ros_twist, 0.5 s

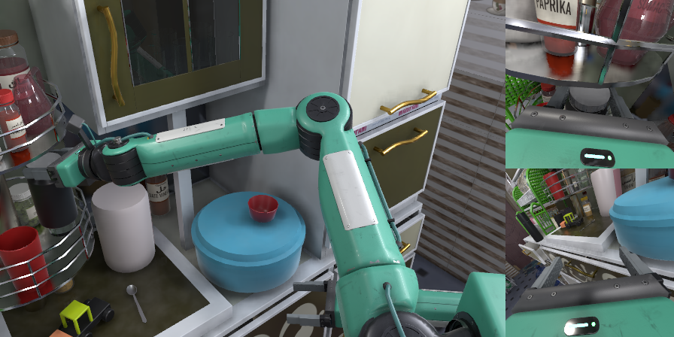R 411 365 75, 7 98 -16, 98 -10 -16, 106. L 412 896 416, 22 95 -22, 97 -23 0, 67. Camera -328 385 898, 84 9 -53, 11 -99 0

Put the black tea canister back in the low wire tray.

right_twist: {linear: {x: 0.001, y: 0.001, z: 0.000}, angular: {x: 0.00, y: 0.00, z: 0.00}}
right_gripper: {position: 0.106}
left_twist: {linear: {x: 0.000, y: 0.003, z: -0.165}, angular: {x: 0.00, y: -0.01, z: 0.00}}
left_gripper: {position: 0.057}
